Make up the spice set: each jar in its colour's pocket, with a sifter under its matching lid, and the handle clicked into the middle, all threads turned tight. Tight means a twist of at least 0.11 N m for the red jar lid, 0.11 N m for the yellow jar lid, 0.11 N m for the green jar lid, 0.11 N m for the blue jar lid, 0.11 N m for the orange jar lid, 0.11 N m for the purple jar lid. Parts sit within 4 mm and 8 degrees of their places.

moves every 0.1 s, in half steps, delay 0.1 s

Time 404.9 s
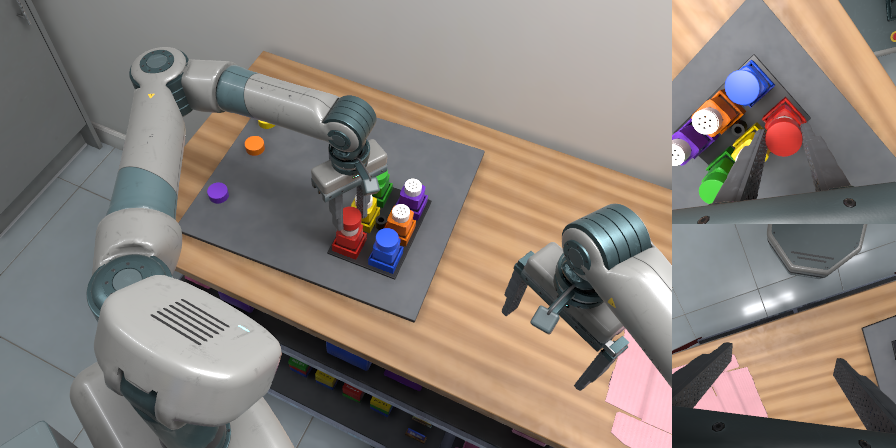C556 R568716344500600500440500580128e599658265 L499760427500600500415500447043e419697456

L498524500
L498520498
L500512498502498500500
hold
hold
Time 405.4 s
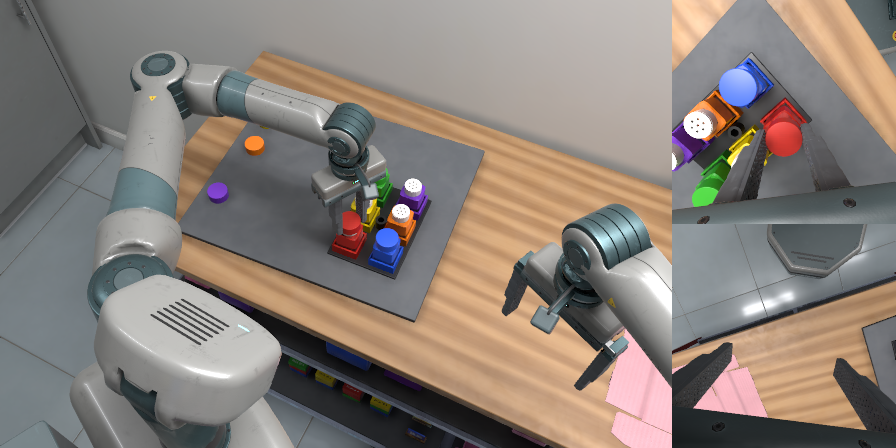C556 R568716344500600500440500580128e599658265 L499764428500600500416500446043e418699456

L499498496500500500500
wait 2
L500504498
L500510498500512500500e506500499
L500510498500552500500e504498501
L500506498500598500500e502494502
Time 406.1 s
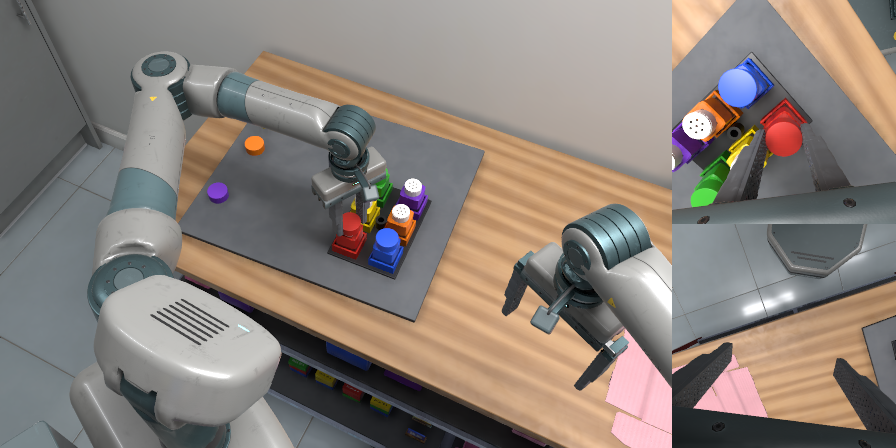C556 R568716344500600500440500580128e599657265 L499765428500600500414500449043e419699456

L500502498500630500500
L500500498500642500500
L500500498500644500500
L500502498500646500500
L500502498500646500500e506500499
